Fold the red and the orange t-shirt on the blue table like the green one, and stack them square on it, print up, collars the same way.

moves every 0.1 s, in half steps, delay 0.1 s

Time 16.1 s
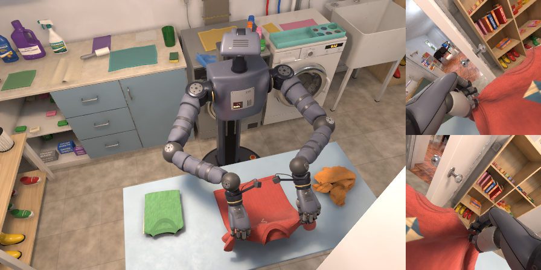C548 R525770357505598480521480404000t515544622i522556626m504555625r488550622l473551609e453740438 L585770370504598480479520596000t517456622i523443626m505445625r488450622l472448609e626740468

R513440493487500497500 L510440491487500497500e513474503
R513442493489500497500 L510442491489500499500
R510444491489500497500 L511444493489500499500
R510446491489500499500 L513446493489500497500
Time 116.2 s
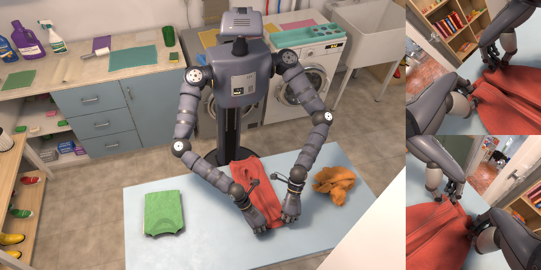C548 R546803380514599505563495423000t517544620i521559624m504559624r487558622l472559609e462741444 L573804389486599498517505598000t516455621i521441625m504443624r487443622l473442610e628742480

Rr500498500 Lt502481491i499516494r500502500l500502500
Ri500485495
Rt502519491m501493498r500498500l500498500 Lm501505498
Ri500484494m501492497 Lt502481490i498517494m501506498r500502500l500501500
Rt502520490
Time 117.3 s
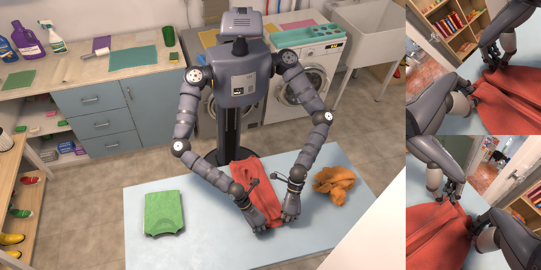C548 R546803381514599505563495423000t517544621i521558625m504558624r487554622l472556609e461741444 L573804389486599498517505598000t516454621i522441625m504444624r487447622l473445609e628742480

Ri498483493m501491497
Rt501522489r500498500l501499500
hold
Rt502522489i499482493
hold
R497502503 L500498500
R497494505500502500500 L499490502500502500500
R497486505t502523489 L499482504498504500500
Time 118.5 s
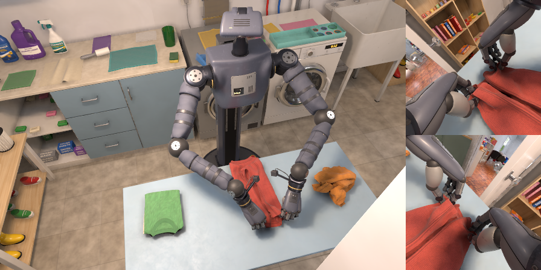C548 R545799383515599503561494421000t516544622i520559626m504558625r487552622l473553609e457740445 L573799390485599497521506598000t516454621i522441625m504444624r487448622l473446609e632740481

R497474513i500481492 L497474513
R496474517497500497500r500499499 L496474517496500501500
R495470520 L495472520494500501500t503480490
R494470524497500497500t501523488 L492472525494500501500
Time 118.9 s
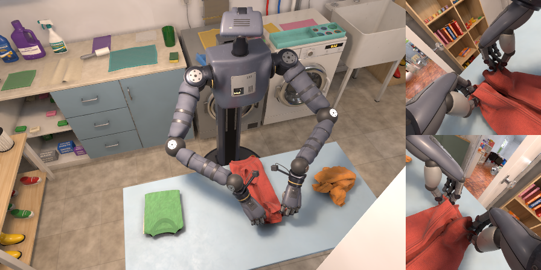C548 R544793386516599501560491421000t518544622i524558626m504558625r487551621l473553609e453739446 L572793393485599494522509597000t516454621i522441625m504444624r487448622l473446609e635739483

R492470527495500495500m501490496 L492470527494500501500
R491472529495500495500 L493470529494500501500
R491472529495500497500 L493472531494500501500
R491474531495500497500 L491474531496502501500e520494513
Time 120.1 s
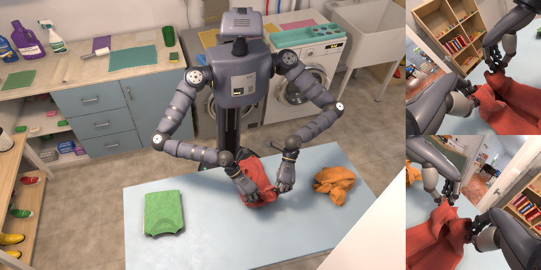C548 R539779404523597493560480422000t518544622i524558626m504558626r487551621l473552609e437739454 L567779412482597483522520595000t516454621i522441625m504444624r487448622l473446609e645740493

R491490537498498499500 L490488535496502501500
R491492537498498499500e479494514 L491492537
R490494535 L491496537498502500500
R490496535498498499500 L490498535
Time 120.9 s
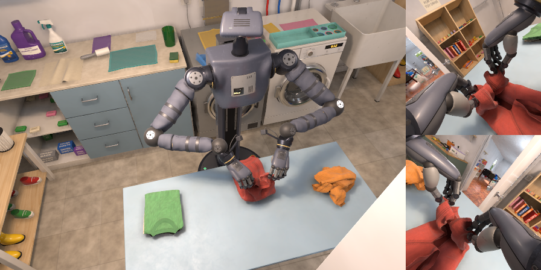C548 R535777420526596489561475425000t518544622i524558626m504558626r487551621l473552609e428739462 L563776427481596480524525594000t516454621i522441625m504444624r487448622l473446609e648743501

R491512539 L490512540e505510519
R491514539500498498500 L491514539498502500500
R489516538500498498500 L491516537
R490516535 L489516538
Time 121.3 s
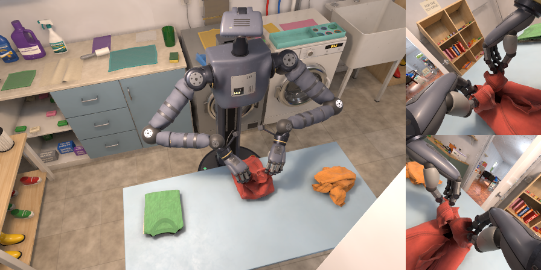C548 R533779428528595489561473426000t518544622i524558626m504558626r487551621l473552609e425740467 L561779436480595478525527593000t516454621i522441625m504444624r487448622l473446609e649746506

R490514535500498500500 L490516535500502500500
R490516534500498500500 L492514533
R492516533500498500500 L493514531500502500500
R493516531500498500500 L493516531500504500500
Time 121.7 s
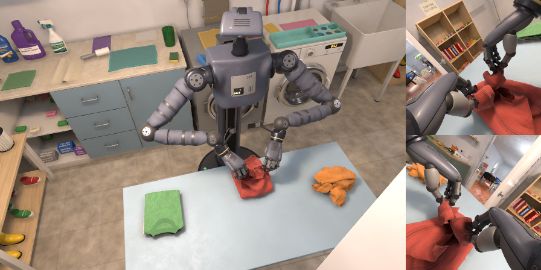C548 R531782436528595488562473427000t518544622i524558626m504558626r487551621l473552609e422741471 L559782443480595478526527593000t516454621i522441625m504444624r487448622l473446609e649749510

R493516531500498500500 L493518529
R493520529500498500500e491500515 L493520529
R493520529500498500500 L493520529500502500500m501506498
R493520529500498500500 L492520527
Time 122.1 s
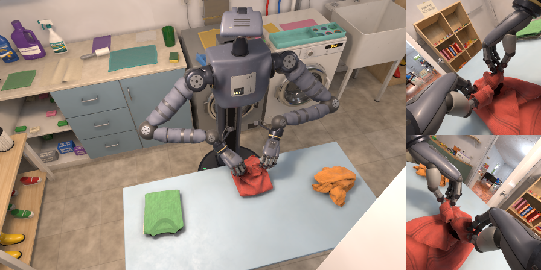C548 R529786442528595489563473427000t518544622i524558626m504558626r487551621l473552609e420742475 L557786450479595478527527592000t516454621i522441625m504444624r487448622l473446609e649751515

R495522528500498500500 L494522524500502500500
R494522526500498500500 L494522524t502479490m500507497
R494524524500498500500 L496524524500502500500e502506514
R495520520500498500500 L495520520i498518493r500501500l500501500
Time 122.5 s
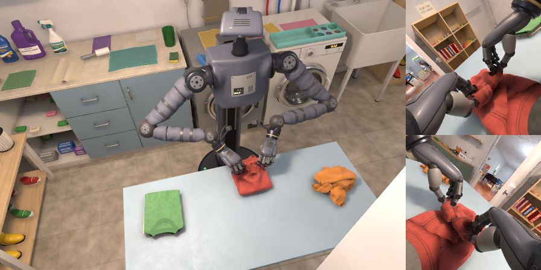C548 R528791449529595489564472429000t518544622i524558626m504558626r487551621l473552609e418744480 L556791456479595478529528592000t516454621i522441626m504445625r487448622l473446609e649754520

R497512511 L498510509i498519493
Lt503479489
Lm501508497r500501500l500501500
L500500500
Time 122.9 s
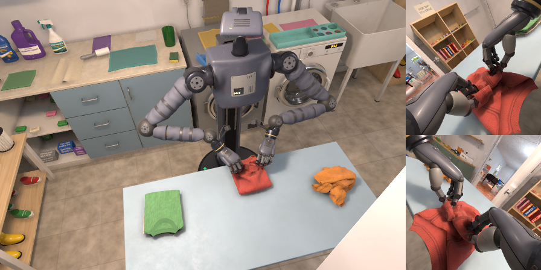C548 R527793451529595489565472429000t518544622i524558626m504558626r487551621l473552609e417744481 L555793458479595478529528592000t516454622i523442626m503445625r487449622l472447609e649754520

Li496519492
R498500500 L500500502t502478488r500501500l500501500
R494502500 L505502503
R491502498500502500500 L509504502500498500500
R491504498502502501500 L511504503502498500500
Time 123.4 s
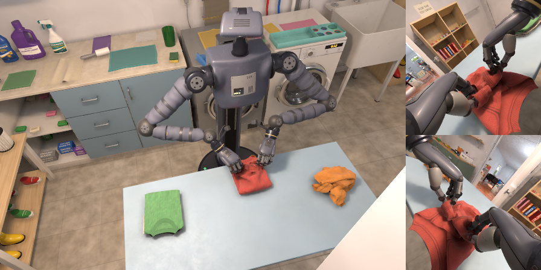C548 R527794451529595489565472429000t518544622i524558626m504558626r487551621l473552609e417744482 L556793458479595478529528592000t515454622i520441626m503445625r487450622l472448609e649754521

R492504500502502501500 L509504504502498500500i500520492
R492504500502502501500 L507504504502498500500
R492502502502504501500 L505504505504496499500
R494502501501504504500 Lm501508496
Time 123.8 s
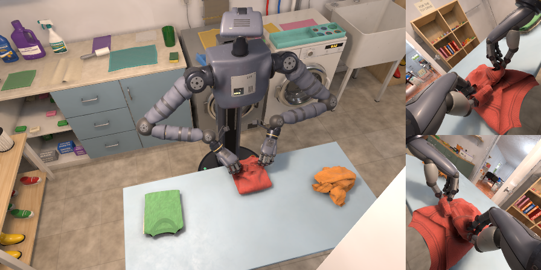C548 R525794451528596490564474428000t518544622i524558626m504558626r487551621l473552609e416743482 L558794459479596479528526592000t515454622i521441626m503445625r487450622l472448609e650754522

R497502503503502503500t501522489i496482493 L503502503504498499500t503479489i498519492m501507496
R499502504503502505500t499514495i496487496m500493497r500502501l500502500 L501502504505496497500t502488495i499514495m501505498r500498500l500498500
R497502505506504507500t498499500i497496498m500498498r500506501l499506500 L499502504509496496500t500503501i500505498m500499499r500494500l500495500
R499500504508504508500t497492502i498500499m500501499r500507500l500507500 L498500507511496495500t500510503i501501499m500497500r501493500l500492500
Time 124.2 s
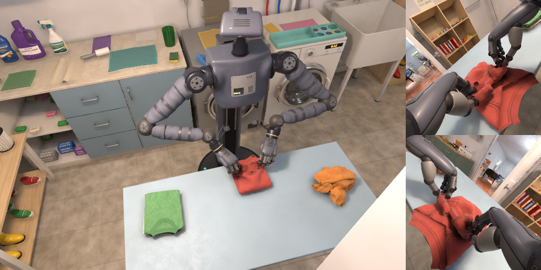C548 R524795451525596491563477426000t518543622i523558626m504557626r487551621l473552609e416743482 L558795460481596482526523594000t515454622i520441626m504445625r487449622l472448609e649754522

R500500506509504512500t498489502i499502499m500503500r500508500l500508500 L498500507513496493500t500514503i499498499m500494500r501493499l500492500
R500500508507504513500t498490501i499504499m500504500l500506500 L498500507513496493500t500512502r500494500l500494500
R500500508507502513500t499493500i500505500m500504500r500505500l500506500 L498500507513498493500i500496500m500495500r500494500l500494500
R500500508509500512500t500497500i500503500 L498500507513500493500t500502500
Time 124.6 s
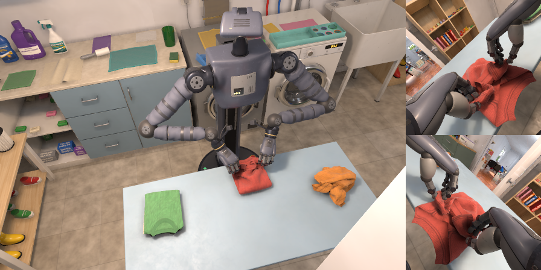C548 R523795453517598497562487422011t515533625i521559625m504560625r487560622l472562609e419745479 L558795461486598490524513596012t515467625i521440625m504440625r488441621l472439609e647755518

R502500508509500512500t500498500i500503501m500503500r500504500l500504500 L494500508513500493500t500502499i500496500m500497500r500496500l500496500
R502500510509500512500 L494500508513500493500
R501500512509500512500t500498500i500503500m500503500r500503500l500502500 L494500510513500493500t500502499i500497500m500498500r500497500l500498500
R501502512509500510500 L495500512513500495500t500502500
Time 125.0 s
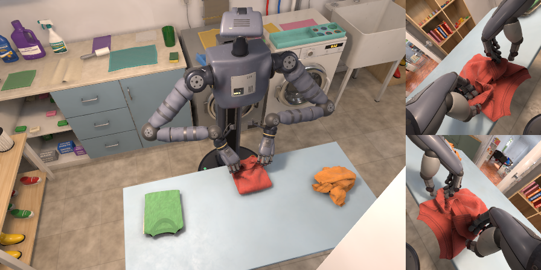C548 R523795455508600503562497422019t515530624i521564626m504563625r487564622l472567609e422747476 L557795463491600499524503597019t515470624i521436625m504436625r488436622l472434609e644756514

R502502514509500510500i500501500 L495500512513500495500m500499500r500499500l500499500
R502500514510500508500e514502484 L493500512513500495500
R502500514510500508500e513500484 L493502512512500497500
R499502513508498508500 L493502512510502498500
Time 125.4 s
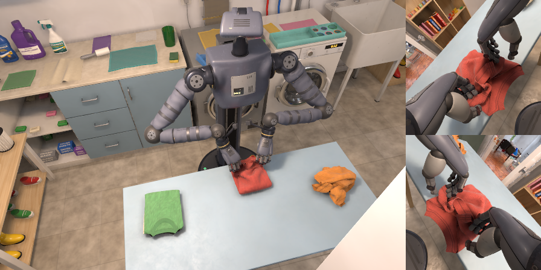C548 R523796458501599510562507422022t515528624i521565625m504565625r487566622l472567609e426748473 L556795466495599509524493597022t515472624i521435625m504435625r488434622l472432609e641757510

R500502515508498506500 L495502514510502498500
R500502516508498506500 L496502516512502497500
R500502516508498506500 L493502514512502497500
R500502516508496506500 L493502514510504498500e492498485
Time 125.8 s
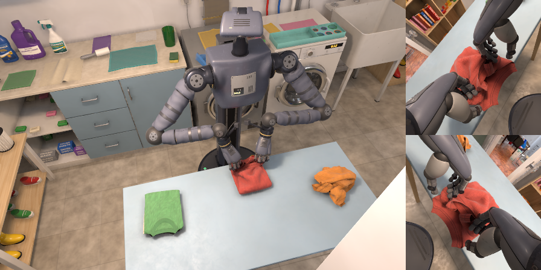C548 R523796462496599516562515423022t515528624i521565625m504565625r487566622l472567609e428749471 L555796470497599517525484596022t515472624i521435625m504435625r488434622l472432609e640757508

R501504518508496506500 L494504516510504498500
R501504518508496506500 L494504518510504498500
R499504519508496506500 L492504518508504498500
R499502519506496507500 L492504518508506498500
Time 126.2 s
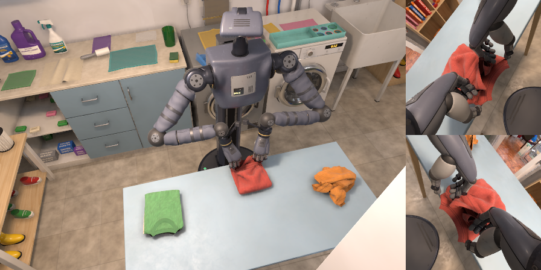C548 R523797466491597522564523426022t515528624i521565625m504565625r487566622l472567609e430750470 L554797473500597524527477594022t515472624i521435625m504435625r488434622l472432609e638758506

R500502516505496505500 L494504516508504498500
R501502510 L496502509
hold
hold
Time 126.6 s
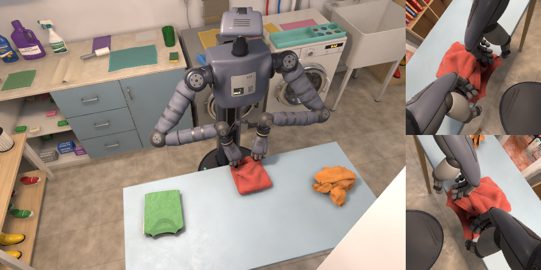C548 R522797469487596525565528429022t515528624i521565625m504565625r487566622l472567609e432751469 L552797476501596528529472592022t515472624i521435625m504435625r488434622l472432609e637758505

hold
R497488503 L502488501
R495476503 L505476503
R493474504 L507474504
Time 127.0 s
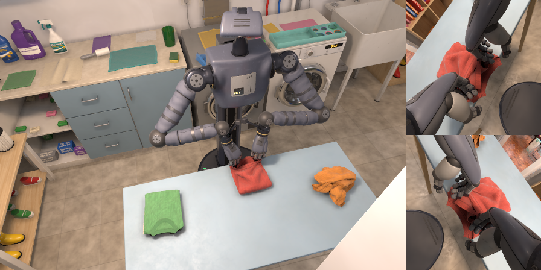C548 R522796469487596525565528429022t515528624i521565625m504565625r487566622l472567609e432751469 L552796477501596528529473592022t515472624i521435625m504435625r488434622l472432609e637758505

R490476501 L507476504
R491478496 L510478499
R490482492500498498500t500501500i500499500r500499500 L514482497498502500500i500499500r500502500l500501500
R488484485498498499500m500499500 L518484491496502501500t500495499i500501500m500501500r500503500l500503500
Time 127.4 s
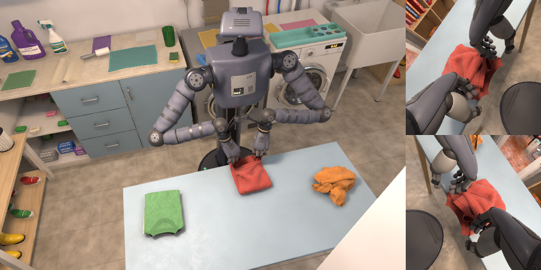C548 R520791469487596525565527429022t515528624i521565625m504565625r487566622l472567609e430748468 L554791477501596528529473592022t515472624i521435625m504435625r488434622l472432609e638757504

R486482479497500497500m500501500r500498500l500499500 L521482486496500501500t500498500i500502500r500502500l500501500
R485482473495500495500t501505499i500497499m500499500 L526482481494500501500t500497500i500501500
R481484468495498495500t500502500i500498500m500497500r500498500l500498500 L529484476492502502500i500502500m500502500r500501500l500501500
R480486462495498495500t500503500i500498500m500499500 L534486471492502502500t500498500i500501500m500501500
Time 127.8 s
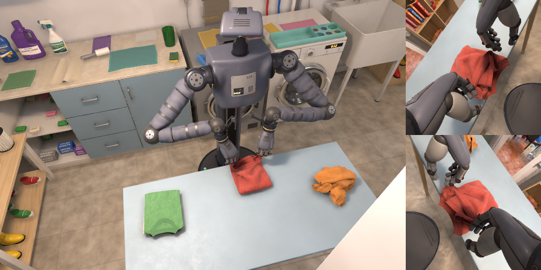C548 R517787464489597522566523429018t515531624i521563625m504565625r487564622l472567609e426744469 L559787474500597524530477592018t515469624i521436625m504436625r488436622l472434609e642753505

R480488455492498494500i500498500m500497500r500498500l500497500 L537488468490502502500t501493498i500504499m500503499r500502500l500502500
R479490450492498492500t500503500m500499500 L540490463490502502500t500499500i500500501m500501500
R477490444492498492500t501508498i500496499m500497499r500497500l500497500 L543490458489502505500t500495499i500503500m500502500r500503500l500503500e539464523
R476492438490498492500t500501500i500499500m500499500 L546492455487502505500t499502501i500501500m500502500e540462527
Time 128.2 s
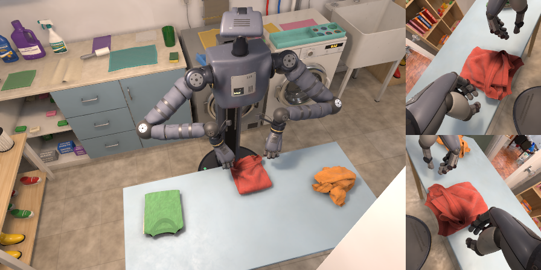C548 R512784452495599516568515429011t515535624i521560625m504562625r487562622l472563609e417734472 L569784465498599516532485593012t515465623i521438626m504438625r488439622l472436609e652745510

R476494440489498490500t500505498i500497499m500498499 L546494455487502505500t500497500i500503499m500501500
R484496463t499497501i500500501m500498501 L530496472t501490497i500507498m500503499
Rt500501500i500499500m500499500 Lt500499500i500501500m500501500
R500500498t501506498i500497499 Lt500495498i500503499m500502499
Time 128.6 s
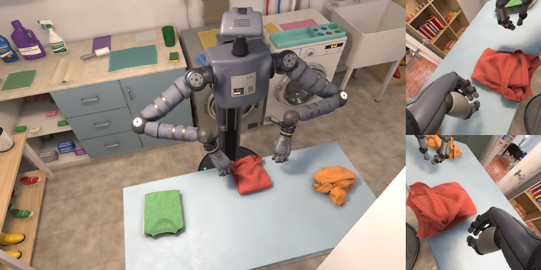C548 R509783444499599511570509429007t515537623i521559625m504560625r487560622l472562609e414730474 L575783458496599511534491594002t516459622i521443624m504441624r488440622l472438609e656741514

Rt500498501i500501500 Lt499505502i500497501m500499501
R504502501r500499500l500499500 L498502499t499505502i500499501m500500501
R520504499497502497500t500499500i500501500m500499500 L483504490496498501500t500503501i500498501
R538506494495502495500t500499501i500499501e524526481 L468506479492498502500t500502501i500500501m500501500r500501500l500501500
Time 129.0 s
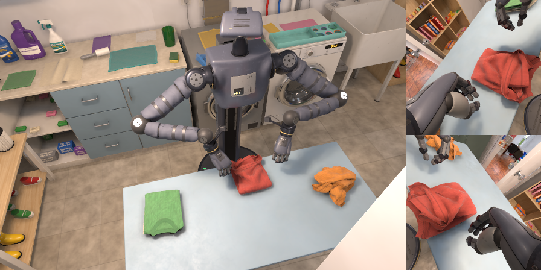C548 R510784443499599511569508429009t515536624i521559625m504560625r487559622l472562609e414730473 L575784458496599510533492594008t515463624i521441625m504440625r488440622l472438609e656741514

R546510493495502495500t500503499i500499500m500500501 L463510476492498502500m500501500
R544512493495504495500t500499501m500499501l500499500 L465512478492496502500
R538514496495504495500 L468514481494496501500i500501500m500501500
R534514497495502495500 L469514485495498503500
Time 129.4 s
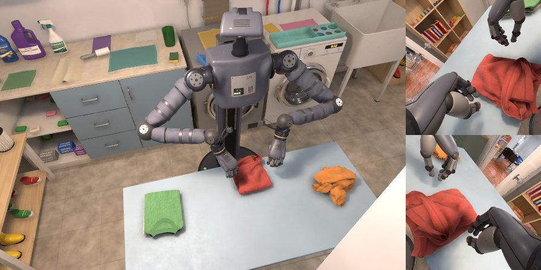C548 R520786442504600506568502427007t515536624i521558625m504559626r487559622l472560609e421739469 L566786452494600504531498595008t515464625i521441626m504442625r488441622l472439609e649748508

R529516501t500499500 L474516488
R523516502 L479518491498500500500
R519520501 L484520494
R515526502 L484524496
